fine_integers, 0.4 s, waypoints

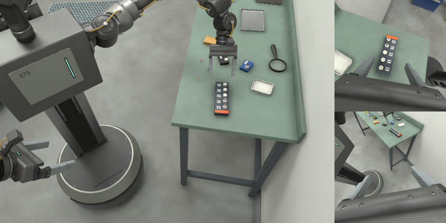R 475 -81 1155, -15 73 -67, 94 32 14, 110. L 362 625 933, 48 -37 -79, -62 -78 -1, 84. Camera 938 11 1811, -50 29 -81, 55 83 -5
47522,-8065,115526,-13540,-20306,-7635,11000,36214,62549,93349,26418,-9331,9002,8400

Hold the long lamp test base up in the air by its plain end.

47521,-8077,115521,-13535,-20303,-7633,11000,36078,64124,90522,26231,-9746,8597,8400
